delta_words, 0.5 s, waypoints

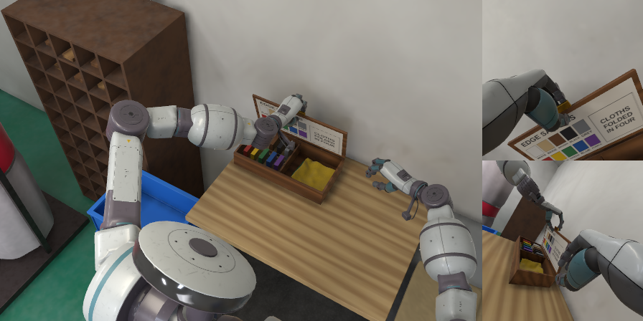R 456 1305 1007, -31 82 49, -44 -58 69, 18, tips 22 39 153, 30 77 154, 6 77 154. L 206 1239 1264, 34 76 56, -41 66 -64, 21, tips 21 -37 153, 30 -79 155, 6 -79 154. Base. Camera 1524, 0 77 64, 100 1 0

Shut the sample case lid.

R right 0 close 1t500500500i500501500m500500500 L left 12 down 7 near 18 tipaway 1 tipright 1 close 1t500500500i500501500m500500501 B500500500
